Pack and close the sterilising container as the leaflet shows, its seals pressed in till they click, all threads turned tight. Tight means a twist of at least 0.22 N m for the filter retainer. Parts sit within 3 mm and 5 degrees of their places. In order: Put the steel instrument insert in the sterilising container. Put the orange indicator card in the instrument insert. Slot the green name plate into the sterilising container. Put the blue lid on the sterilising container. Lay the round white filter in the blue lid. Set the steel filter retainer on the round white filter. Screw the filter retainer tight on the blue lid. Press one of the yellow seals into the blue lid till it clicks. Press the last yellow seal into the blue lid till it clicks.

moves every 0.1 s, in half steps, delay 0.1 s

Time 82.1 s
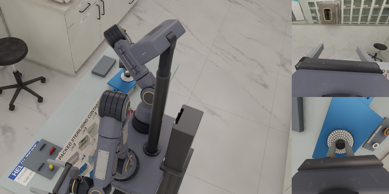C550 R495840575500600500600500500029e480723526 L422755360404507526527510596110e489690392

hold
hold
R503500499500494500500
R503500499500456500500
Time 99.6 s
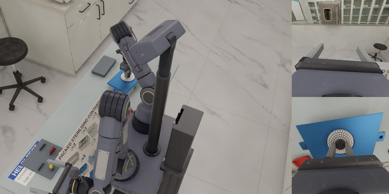C550 R495841575500600500560500580029e487720529 L422755360404507526527510596110e489690392

R501504498500514500500
R501504498500514500500
R501506498500516500500
R501504498500516500500
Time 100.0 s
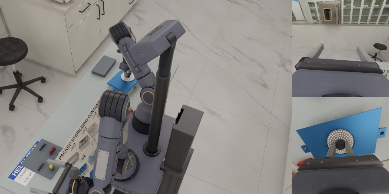C550 R495841575500600500568500574029e486721529 L422756360404507526527510596110e489690392

R501504498500514500500
R500500500500500500500
hold
R503500499
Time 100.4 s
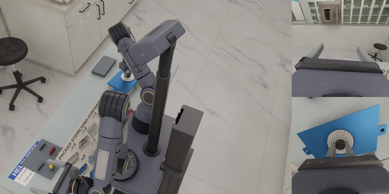C550 R495841575500600500571500570029e485721528 L422756360404507526527510596110e489690392

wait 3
R503500499500500500500
R503502499500504500500
R503504499500510500500
R503504499500512500500
R503504499500510500500
hold
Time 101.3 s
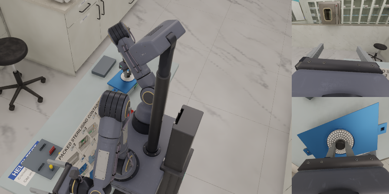C550 R495841575500600500574500568029e484721528 L422756360404507526527510596110e489690392

hold
R502500501500500500500
hold
hold
hold
R503498499
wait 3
R500498500500500500513
hold
hold
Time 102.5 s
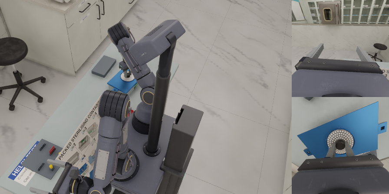C550 R495841575500600500575500567029e484721528 L422755360404507526527510596110e489690392

hold
hold
hold
R503500497
hold
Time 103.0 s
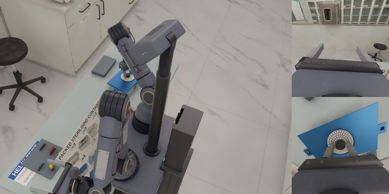C550 R495841576500600500575500567042e484721528 L422755360404507526527510596110e489690392

hold
R503482499500504500500
R501464498500500500500
R498448493500478500500
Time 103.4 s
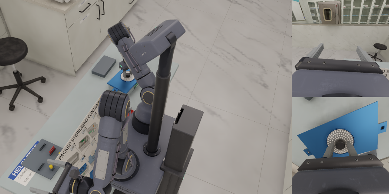C550 R495840575500600500575500566042e484721527 L422755361404507526527510596110e489690392

R495440490499454497490
R489434482499440497500
R482436473499434497500
R477442461499432497500
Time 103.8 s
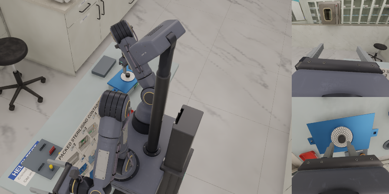C550 R493828573501600499554500584042e489712521 L422755360404507526527510596110e489690392

R472452457499434496500
R468456451499434496500
R467462449498434495500
R465466448499434496500
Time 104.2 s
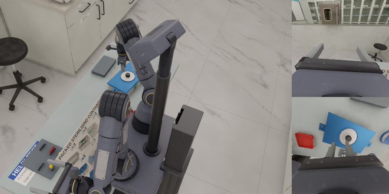C550 R487817565504600500507499600032e495703510 L422755360404507526527510596110e489690392

R464470445499434497500
R462476445501436498500
R460478444501434496500
R462480445501436496500
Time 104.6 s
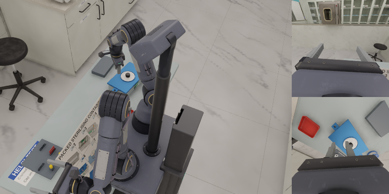C550 R479811553506600503458500591032e502698502 L422755360404507526527510596110e489690392

R460484444501434496500
R458486443503434497500
R459488442503436499500
R459490442503436499500
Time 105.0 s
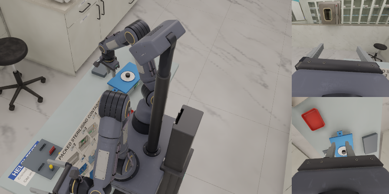C550 R470807541506599508420500560032e506695497 L422756360404507526527510596110e489690392

R460492444503434499500
R458494443503434499500
R459496442504436499500
R459498442504436499500
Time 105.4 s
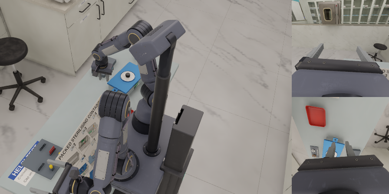C550 R461806529502599512401501514032e509694494 L422756360404507526527510596110e489690392

R459500442504436501500
R457500441504434501500
R457502441504434501500
R457504439503434503500
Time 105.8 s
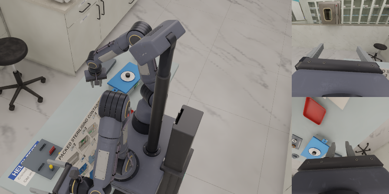C550 R452806516496599515406501466032e508694491 L422756360404507526527510596110e489690392

R459506440503434503500
R458506437503434503500
R459508440502436505500
R461510440501436504500
